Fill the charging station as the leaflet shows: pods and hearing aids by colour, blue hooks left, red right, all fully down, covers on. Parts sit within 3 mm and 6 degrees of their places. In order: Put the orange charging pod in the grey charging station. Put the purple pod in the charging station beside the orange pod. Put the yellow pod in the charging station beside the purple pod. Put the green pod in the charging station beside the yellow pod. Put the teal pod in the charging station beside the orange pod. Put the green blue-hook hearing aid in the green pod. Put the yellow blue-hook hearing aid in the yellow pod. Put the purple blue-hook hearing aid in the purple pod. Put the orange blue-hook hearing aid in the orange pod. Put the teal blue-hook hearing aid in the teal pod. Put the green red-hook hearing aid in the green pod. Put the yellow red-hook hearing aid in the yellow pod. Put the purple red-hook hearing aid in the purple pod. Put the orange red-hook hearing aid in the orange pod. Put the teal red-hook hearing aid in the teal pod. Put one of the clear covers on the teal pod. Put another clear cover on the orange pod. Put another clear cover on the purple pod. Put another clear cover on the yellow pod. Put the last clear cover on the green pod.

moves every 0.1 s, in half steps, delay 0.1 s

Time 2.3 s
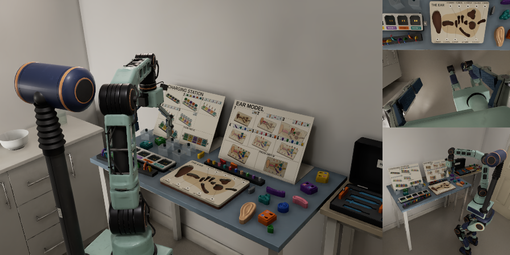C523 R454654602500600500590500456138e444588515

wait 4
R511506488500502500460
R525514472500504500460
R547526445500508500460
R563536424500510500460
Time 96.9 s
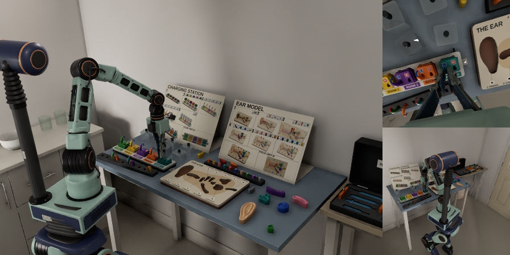C523 R452713675500600500574500433008e389596637

hold
hold
R498490499
R500474500
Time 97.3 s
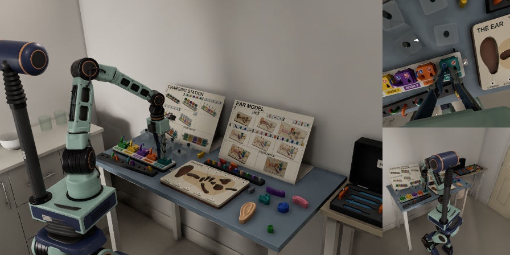C523 R453714676500600500574500433018e390597637

R498448501
R492418502
R462416511500498500500
R417444524500496500500
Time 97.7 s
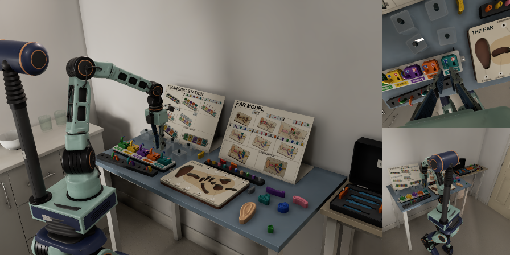C523 R451700676500600500574500433018e388593631

R385476533498494501500
R371494537498492501500
R373500536501492502500
R373500536501492502500
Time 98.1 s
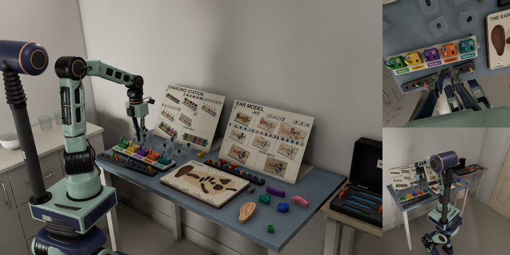C523 R423695684501600500578500437018e382589615

R373504536501494502500
R373514536501494502500
R390534531499494502500
R419560523499494502500e468508540
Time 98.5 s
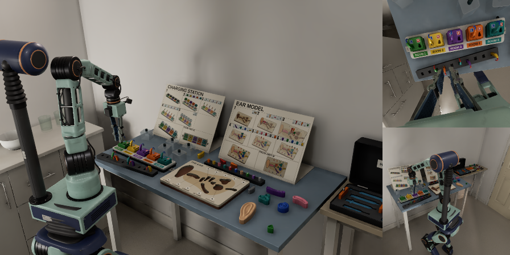C523 R399697691501600500581499441018e379588614

R451568516e468510542
R477556507
R494536502
R500520500502500501500
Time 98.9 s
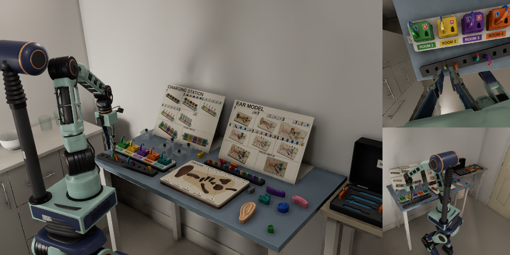C523 R389711694500600499582499442018e373591623

R500510500
hold
hold
hold
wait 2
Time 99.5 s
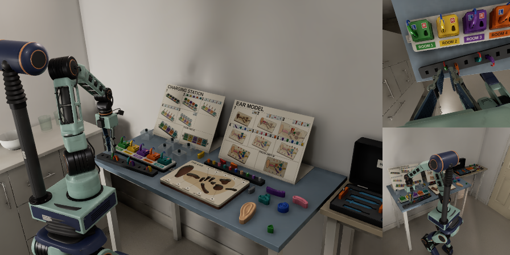C523 R389712694500600500582500442018e373591624

R500518500
R498534499
R498536499
R500526500
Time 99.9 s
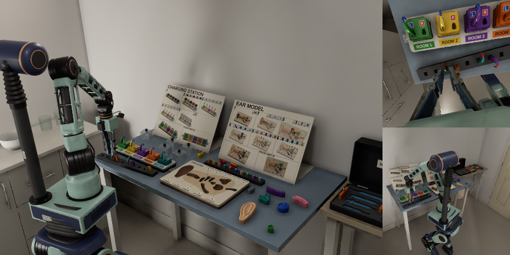C523 R389717693500600500582500442018e372592626

R500512500
hold
hold
hold
R500500500500500500482
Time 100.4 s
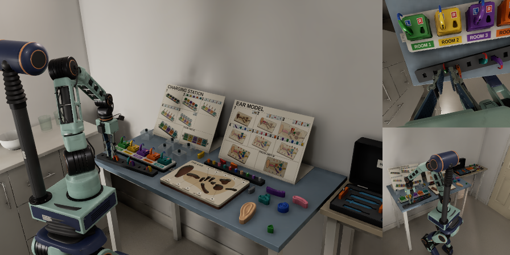C523 R389719693500600500582500442018e371593628

hold
hold
hold
hold
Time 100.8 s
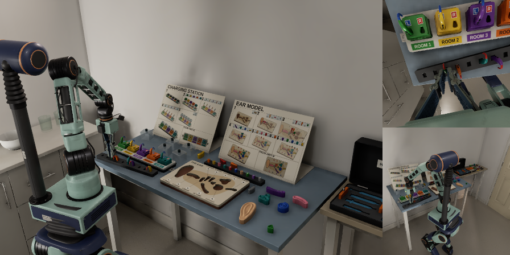C523 R389719693500600500582500442009e371593628

hold
R500498500
R500486500
R503470503
R507448517500502500500
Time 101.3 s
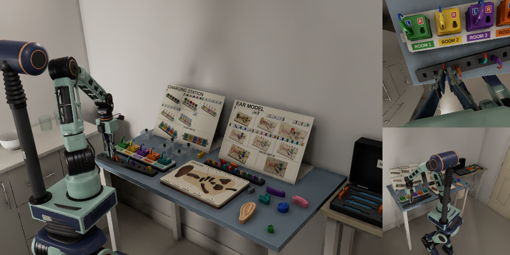C523 R389718693500600500582500442008e372592627

R514438535498504501500
R529456571498508501500
R540486597500512500500
R541502599500512500500
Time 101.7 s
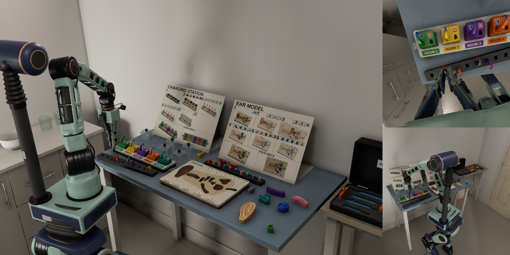C523 R394706705500600500579500439008e371595634

R535504579502508499500
R524504555504506499500e493528550
R514506535502504499500
R507506519
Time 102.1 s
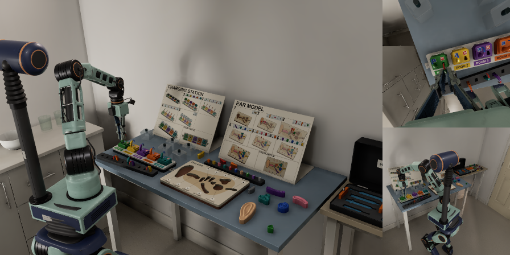C523 R400707719500600499575500434008e371601645

R504506507
hold
hold
hold
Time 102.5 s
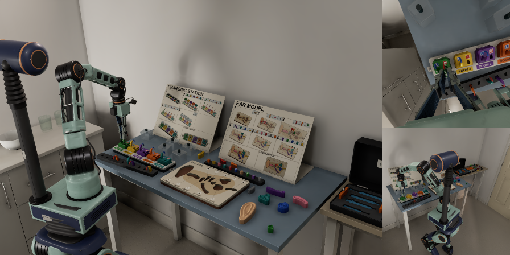C523 R401708722500600500575500434008e371602648

hold
hold
R502508499502502501500
R502518499
R502522499501502502500
